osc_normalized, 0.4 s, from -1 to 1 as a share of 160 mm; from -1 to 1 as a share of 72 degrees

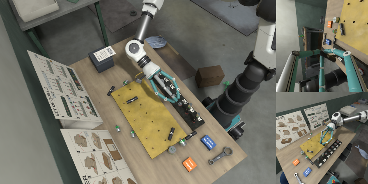R 422 -119 175, -14 90 -41, -41 -43 -80, 13, tips 0 -11 198, 11 7 199, -12 7 199. Base. Camera 765 130 946, -25 -43 -87, -82 57 -4

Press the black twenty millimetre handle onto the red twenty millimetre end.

[-0.257, -0.047, -0.206, 0.188, -0.238, -0.098, 1.00, 0.000, 0.000, 0.000, 0.000, 0.000, 0.000, 0.000, 0.000, 0.000, 0.000, 0.000, 0.000]
